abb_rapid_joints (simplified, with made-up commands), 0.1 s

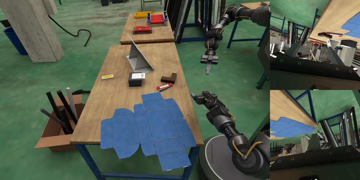R joints 74 63 -107 127 -25 5 53, 366 -174 984, 0 78 -63, -100 0 0, 0. L joints 30 38 -72 117 -16 -19 45, 401 0 928, 29 -86 -42, 94 34 -4, 90. Torso joints 840. Base. Camera 508 817 1633, 30 -70 -65, -94 -32 -9
T_ROB_R: MoveAbsJ [73.7,62.6,-107.0,126.6,-25.5,5.1,52.6], v10, fine, tool0;
T_ROB_R: g_MoveTo 0.0;
T_ROB_L: MoveAbsJ [30.1,37.6,-71.8,116.7,-16.5,-19.0,45.3], v10, fine, tool0;
T_ROB_L: g_MoveTo 90.0;
Set_torso [839.7];
Set_base [0.0,0.0,0.0];

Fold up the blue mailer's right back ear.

T_ROB_R: MoveAbsJ [73.6,62.8,-107.1,126.5,-25.4,5.2,52.5], v300, fine, tool0;
T_ROB_R: g_MoveTo 0.1;
T_ROB_L: MoveAbsJ [30.1,37.5,-71.9,116.7,-16.5,-19.2,45.3], v300, fine, tool0;
Set_base [-3.6,-0.2,6.2];
